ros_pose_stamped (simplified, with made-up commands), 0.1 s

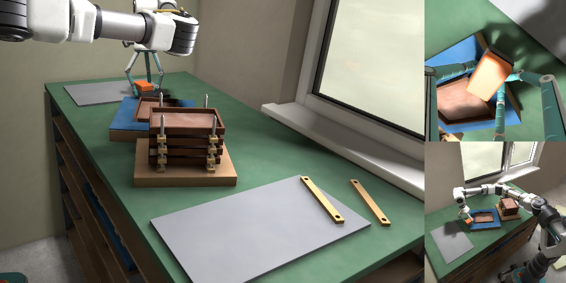R 513 -468 859, -18 -3 -98, 48 -87 -6, 36, tips 0 -41 199, 5 16 194, -4 16 194. Base. Camera -738 -484 1290, 88 -17 -44, -15 -99 8
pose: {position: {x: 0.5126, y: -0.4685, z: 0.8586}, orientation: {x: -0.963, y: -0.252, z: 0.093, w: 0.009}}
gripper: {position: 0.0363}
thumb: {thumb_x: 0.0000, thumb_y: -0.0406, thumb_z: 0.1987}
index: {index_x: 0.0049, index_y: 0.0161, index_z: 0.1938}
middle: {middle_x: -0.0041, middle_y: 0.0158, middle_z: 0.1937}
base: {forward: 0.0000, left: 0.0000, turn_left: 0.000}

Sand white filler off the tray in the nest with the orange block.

pose: {position: {x: 0.5109, y: -0.4967, z: 0.8569}, orientation: {x: -0.963, y: -0.252, z: 0.092, w: 0.011}}
gripper: {position: 0.0216}
thumb: {thumb_x: 0.0000, thumb_y: -0.0037, thumb_z: 0.1891}
index: {index_x: -0.0043, index_y: -0.0078, index_z: 0.1858}
middle: {middle_x: 0.0030, middle_y: -0.0052, middle_z: 0.1877}
base: {forward: 0.0002, left: 0.0001, turn_left: 0.001}
